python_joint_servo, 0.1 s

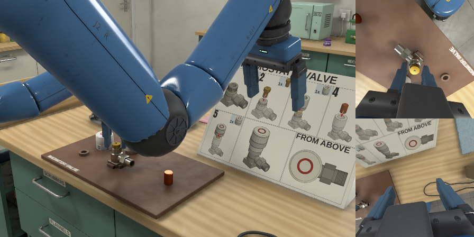R joints -3 33 98 0 -114 3, 635 -184 269, 28 2 -96, 1 -100 -2, 94. L joints -3 13 94 0 -107 -138, 509 193 79, 0 0 -100, -63 78 0, 34. Torso joints 786. Camera -15 -596 503, 64 68 -36, 73 -68 1
right.servo_j([-0.055, 0.573, 1.704, 0.004, -1.993, 0.053])
right.gripper.move(0.094)
left.servo_j([-0.052, 0.222, 1.649, 0.001, -1.872, -2.413])
left.gripper.move(0.034)
torso.move(0.786)

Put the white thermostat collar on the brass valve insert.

left.servo_j([-0.052, 0.223, 1.650, 0.002, -1.874, -2.330])
